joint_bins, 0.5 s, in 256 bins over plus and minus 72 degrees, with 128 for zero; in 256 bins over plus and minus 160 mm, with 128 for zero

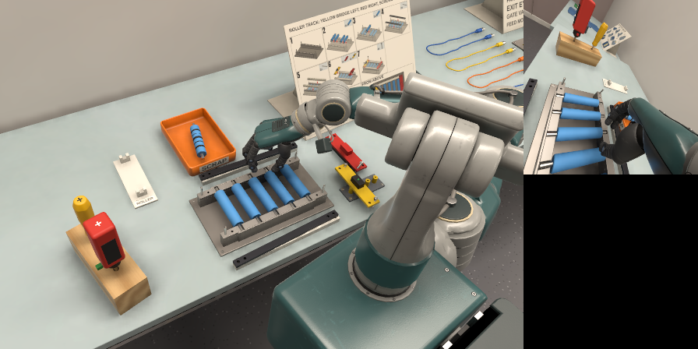R joints 80 76 -87 122 90 -43 -7, 462 -171 95, 7 9 -99, 62 77 11, 31, tips 15 24 125, 23 70 126, 7 70 126, -10 40 62, -21 39 56. Torso joints 681. Base. Camera -61 294 865, 50 -43 -75, -61 -79 6

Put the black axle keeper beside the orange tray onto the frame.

132 111 127 122 73 90 231 82 128 128 128 128 128 128 128 128 128 128 128 130 128 128 130 128 128 128 128
